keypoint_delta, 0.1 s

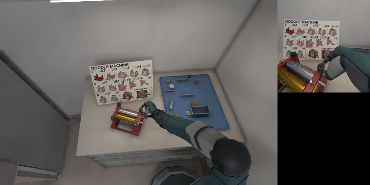R 21 876 414, -61 78 10, 17 1 99, 6, tips 8 34 122, 15 65 125, 7 45 63. Base. Camera 1012, 0 85 53, 100 0 0

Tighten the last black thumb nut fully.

R499501501501500506499500495t510511497i502487496m500500500 B500500500
